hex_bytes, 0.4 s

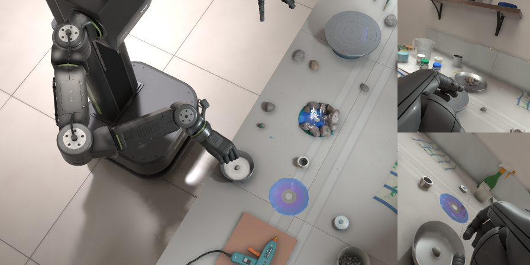R -1 1417 605, 20 97 -12, 81 -23 -54, 11, tips 14 22 90, 15 54 91, 5 37 61, -8 34 55, -18 33 49. L 156 1266 1001, 36 55 -76, -92 10 -37, 81, tips 13 10 103, 18 -89 104, 3 -89 105, -11 -90 102, -24 -88 86. Camera 1494, -5 90 43, 100 6 0

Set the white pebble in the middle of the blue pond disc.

800805821800800800D707F97E28157EA8378158008008008008068107FE7F480F800800800800800800000800800800800800800800800800800800800800800800
